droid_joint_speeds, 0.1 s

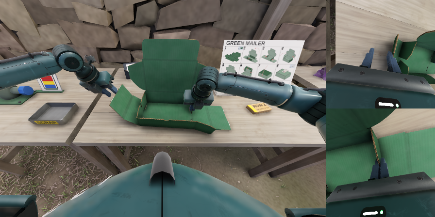R joints 80 41 -83 112 65 -88 74, 482 -146 826, 32 -2 -95, -6 -100 0, 2. L joints 98 59 -95 106 88 -67 45, 518 234 888, 35 -22 -91, -9 -98 20, 37. Torso joints 276. Base. Head 0 46. Camera 110 0 1206, 70 0 -72, -1 -100 0

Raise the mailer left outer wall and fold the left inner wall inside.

[0.00, 0.00, 0.00, 0.01, 0.00, -0.01, 0.01, 1.00, 0.43, -0.75, 0.11, -0.02, -0.06, -0.79, 0.63, 0.49, 0.000, 0.000, 0.000, 0.00, 0.00, 0.00]
